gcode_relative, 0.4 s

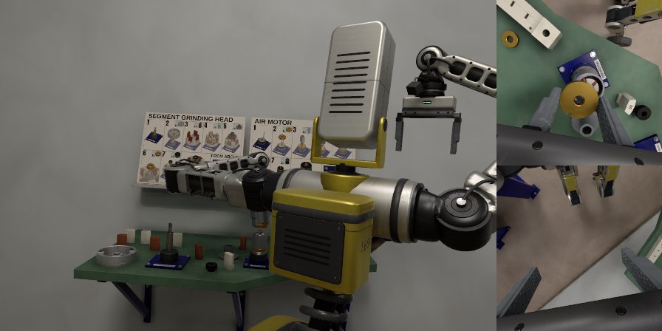R 255 -115 424, 0 0 -100, 0 100 0, 110. L 316 389 143, -1 -14 -99, -99 12 0, 49. Base. Camera -714 -283 418, 81 58 -7, 58 -81 5

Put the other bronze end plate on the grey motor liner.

T2 G91 G1 X-12.8 Y-7.1 Z-6.3 A0.3 B-0.1 C-25.8 S39.4
